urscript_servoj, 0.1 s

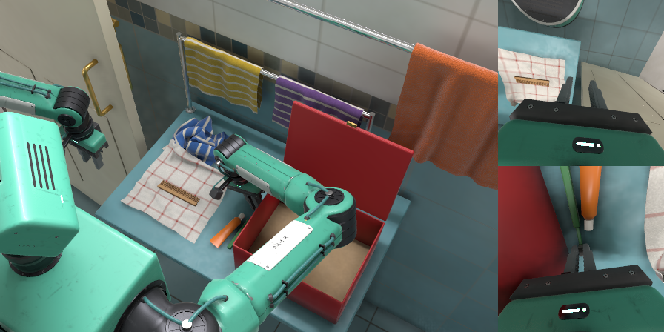R joints 76 12 -108 80 -107 86 -105, 577 -66 21, 0 -34 -94, 2 94 -33, 10. L joints 102 70 -122 133 79 -73 63, 398 321 164, -1 1 -100, -1 100 1, 33. Torso joints 690. Base. Camera -87 -480 1328, 48 31 -82, 53 -85 -1
servoj([1.3206, 0.2125, -1.8873, 1.3962, -1.8721, 1.4963, -1.8338]) # right
rq_move(232) # right
servoj([1.7858, 1.2285, -2.1321, 2.3156, 1.3796, -1.2704, 1.1021]) # left
rq_move(179) # left
set_torso([0.690])
set_base([0.000, 0.000, 0.0000])

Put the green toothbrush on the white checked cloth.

servoj([1.3192, 0.2132, -1.8886, 1.3952, -1.8727, 1.4954, -1.8347]) # right
rq_move(239) # right
servoj([1.7860, 1.2277, -2.1316, 2.3151, 1.3806, -1.2709, 1.1021]) # left
set_base([0.000, 0.000, 0.0003])
